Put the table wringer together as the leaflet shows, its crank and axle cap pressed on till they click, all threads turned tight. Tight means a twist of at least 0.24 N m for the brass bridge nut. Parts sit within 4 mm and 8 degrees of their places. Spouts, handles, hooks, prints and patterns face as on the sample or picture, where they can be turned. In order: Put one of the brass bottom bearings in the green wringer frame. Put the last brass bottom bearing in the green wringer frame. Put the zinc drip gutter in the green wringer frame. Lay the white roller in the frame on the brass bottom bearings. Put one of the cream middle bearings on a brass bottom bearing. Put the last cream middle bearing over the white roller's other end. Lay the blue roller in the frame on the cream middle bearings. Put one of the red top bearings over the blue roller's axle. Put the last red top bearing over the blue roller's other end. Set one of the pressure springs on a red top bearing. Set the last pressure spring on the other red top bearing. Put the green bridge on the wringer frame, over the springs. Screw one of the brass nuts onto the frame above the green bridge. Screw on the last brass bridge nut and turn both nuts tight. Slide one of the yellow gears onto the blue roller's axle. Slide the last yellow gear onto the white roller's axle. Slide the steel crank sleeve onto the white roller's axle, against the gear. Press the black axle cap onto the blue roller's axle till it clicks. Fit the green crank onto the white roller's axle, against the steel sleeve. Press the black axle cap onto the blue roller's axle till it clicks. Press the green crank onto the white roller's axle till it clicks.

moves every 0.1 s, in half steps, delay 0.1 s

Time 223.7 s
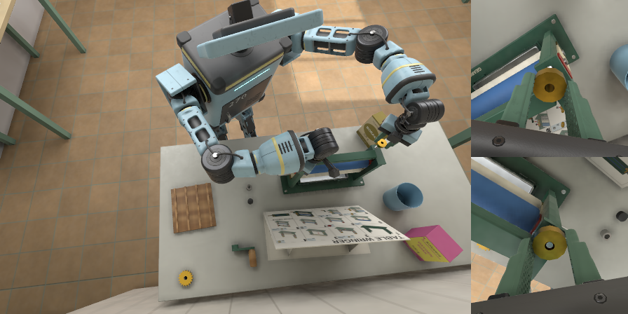C568 R558709323500600500438499422034e483665312 L634702346500600500578500438032e614656420

hold
hold
L501502499
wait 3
L501504499501500499500
L501506499
L501508499
L501510499
L501510499
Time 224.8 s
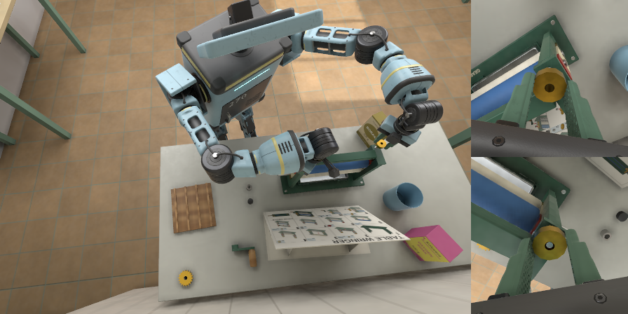C568 R558709323500600500438499422034e483665312 L634704346501600501578500438032e615656420

L501510499
L501506499
hold
hold
L501506499
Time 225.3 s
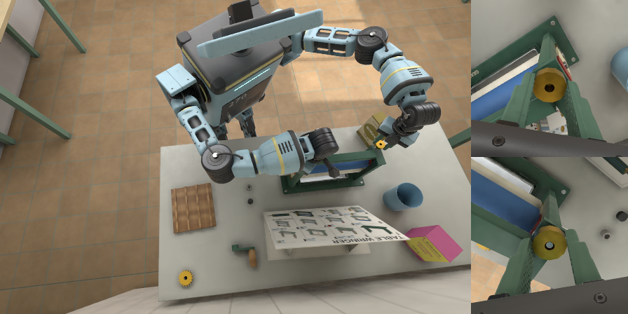C568 R558709323500600500438499422034e483665312 L634705346501600501578500438032e615657420

L501512499
L501514499
L501510499
L501506499
hold
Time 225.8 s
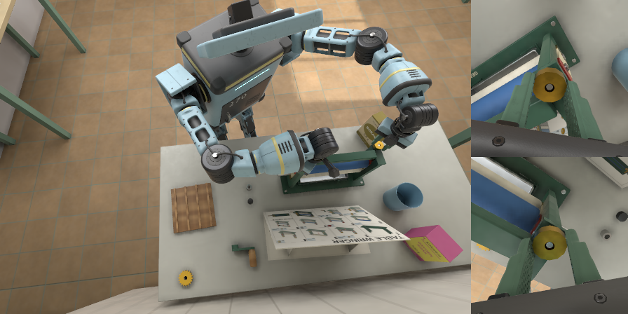C568 R558709323500600500438499422034e483665312 L634707346501600501578500438032e615658420

hold
R501512499500544500500 L501504499500544500500
R501512499500586500500 L501504499500590500500e501500499
R501512499500602500500 L503504497500606500500
R503512500500606500500 L503504497500608500500
R503512500500606500500e499490501 L503504497501608501500
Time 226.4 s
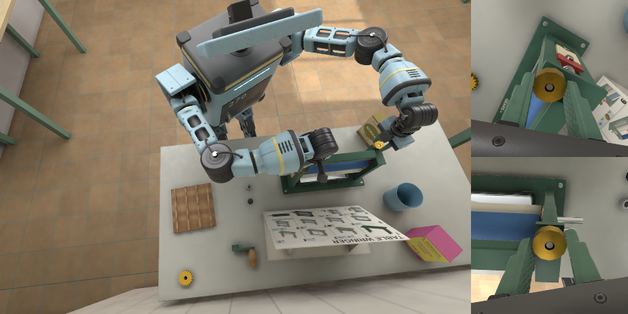C568 R558709323500600499402500480034e483663312 L634707346501600500518500402032e616658421

R503512500500606500500 L503504497501608501500
R503512500500606500500 L501504496501608501500
R503512500500606500500 L501504496501608501500
R503512500500608500500 L501504496500608500500
R503512500500606500500 L501504496500608500500
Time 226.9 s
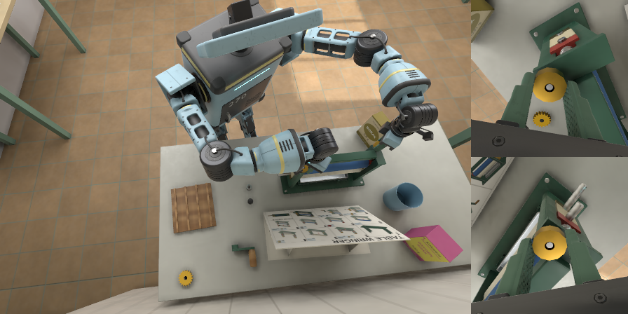C568 R558710323500600500430500571034e482660312 L634707347501600500427501432032e617661421

R504512498500606500500 L501504496501608501500
R504512498499606499500e497486503 L501504496501608501500
R504512498499606499500e499484504 L501502496500606500500
R504510498500606500500e499488504 L501502496500606500500
R504510498500606500500e502490504 L501502496501608501500
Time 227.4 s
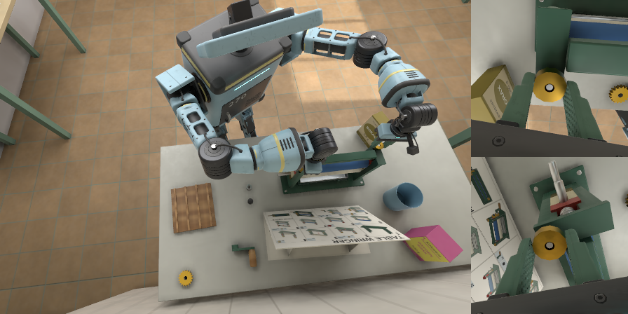C568 R558710323500600500520500598034e482657313 L634708347501600500403501525032e617662421

R504510498500606500500e499488504 L501502496501610501500
R504510498500606500500 L501502496501608501500
R504510498500606500500 L501502496501608501500
R504510498500604500500 L501502496501606501500e499500499
R504510498500606500500 L501502496501608501500
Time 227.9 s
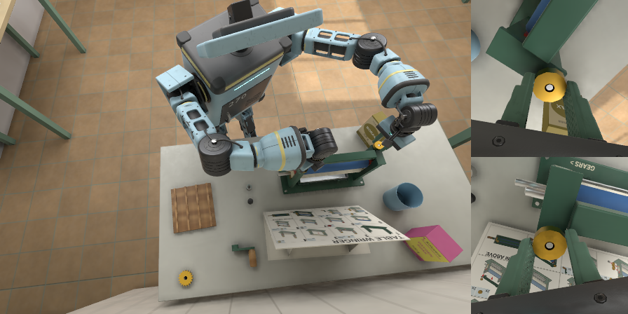C568 R558710323500600500592500538034e482653315 L634708346501600500469501595032e617663421

R504510498500608500500 L501502496501608501500
R504510498500606500500 L500502497503608500500
R504510498500606500500 L500502497503608500500
R504510498500606500500 L500502497504608501500
R504510498500606500500e502478513 L500502497504608501500
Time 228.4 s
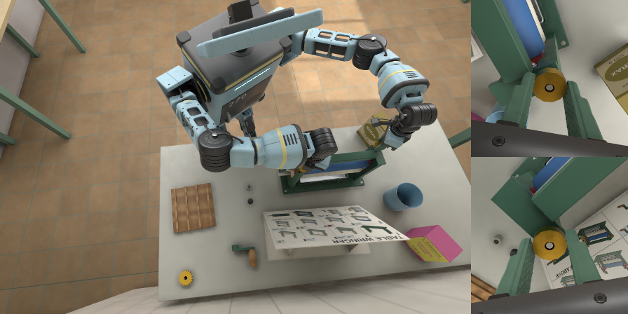C568 R558710323500600500583500444034e482648317 L634708346501600500564500577032e618665421

R504510498500600500500 L500502497503600500500
R503510500500562500500 L500502497501562499500
R503512500500516500510 L500502497501516499512
R503510500500458500500 L500502497500458500500
R501510499500412500500 L501502499500412500500e499492499
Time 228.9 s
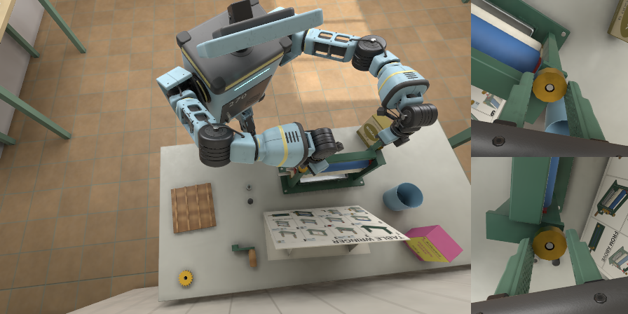C568 R558711323500600500560500420044e482646318 L634708346501600500586499551044e618666420

R501500499500394500500 L503500500501394499500
R500500500500392500500 L500500500500392497500
R499500501500390500500 L499502501499388499500
R500502500500390500500 L501502501499390499500
R500502500500390500500 L500502500500390500500
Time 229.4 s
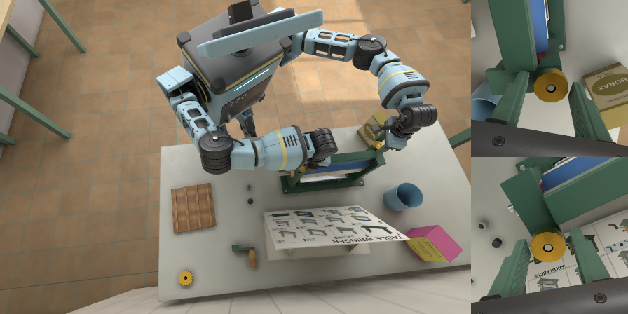C568 R558711323500600500600500509044e482652315 L634708346501600501501499600044e617664420

R499502499500390500500 L499502499499390501500
R499500501500390500500e500512494 L500500500499390499500e499490501
R495500511501388501500 L500500503499390499500
R486500517502386504500 L496498504499390499500
R478502523503382508500 L494496503499390499500
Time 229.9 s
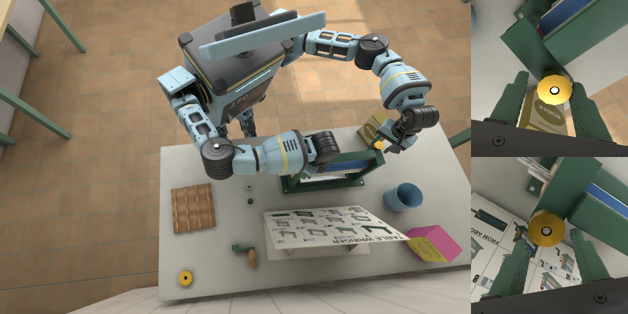C568 R562711319504600497547501588044e482656313 L635708346500600501415499552045e617662421

R471502531505380510500 L494496503498390496500
R467502529503378511500e498512496 L495496506498388496500
R486504506502382504500 L496498502499388499500
R503504497502386504500 L503504497499390499500
R506504497500388503500 L506508497500390500500
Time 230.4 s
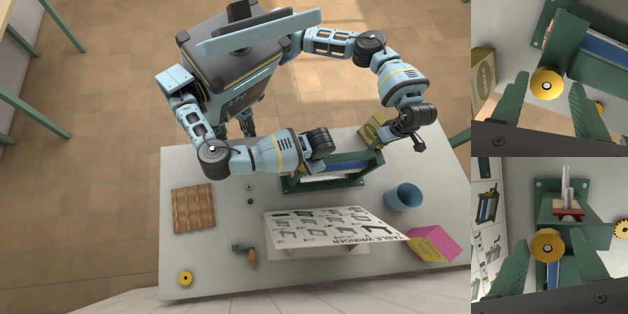C568 R558711323500600500445501584044e482660312 L634708346501600501412501453044e616661420

R501500501500388500500 L503500500499390499500e497488500
R497498503500388500500 L497498503499390499500
R497500500501390501500 L496498502499388499500
R501500499501392501500 L500502500500390500500
R501502499500388500500e500504500 L501502499500390500500
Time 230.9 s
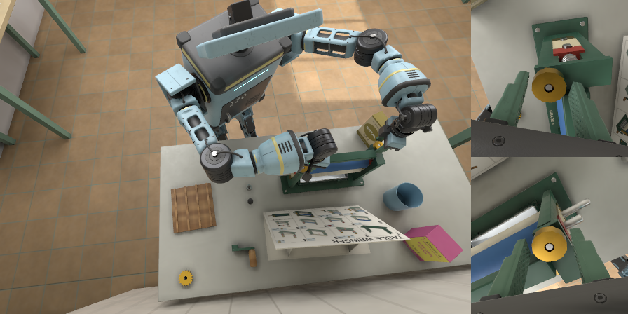C568 R558711323500600500400500495044e482664312 L634708346501600501495501400044e616659421

R500500500500388500500 L501502499500390500500
R500500500500390500500 L500500500499390499500
R495500509501390501500 L499500501499390499500
R489502514500386503500 L495496506499390499500
R494502503499388501500 L497498503500390500500e494486500
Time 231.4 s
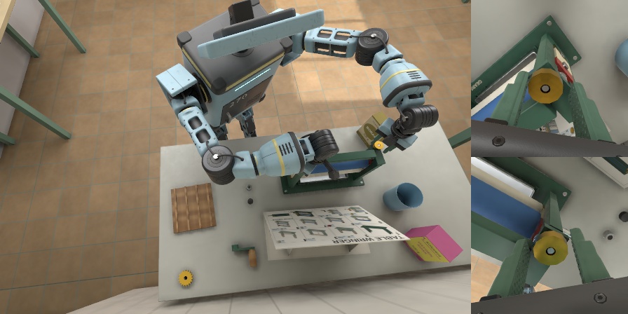C568 R558710323500600499453500412044e483666311 L634708346501600500583499445044e615658421

R501502499501396501500 L501502499500398500500
R503502497501434501500 L503502497500436500500
R500502500500484500492 L500500500500486500492
R499502501499542501500 L499498501500542500500
R499498501499588501500e500486503 L499500501500586500492
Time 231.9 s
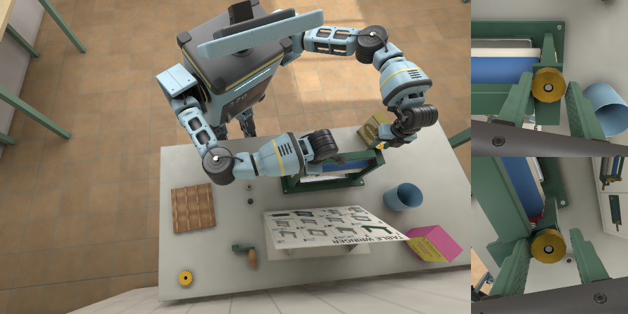C568 R558711323499600500487500401036e483667311 L634708346501600500597499477036e615656421

R503498500499608499492 L500502500501606501500
R506498497500614497500 L501502499501612501492
R508500494499614499500 L501502499501610501500
R510502493497614500492 L501502499501610501492
R508502491497612497500 L501502499501610501500
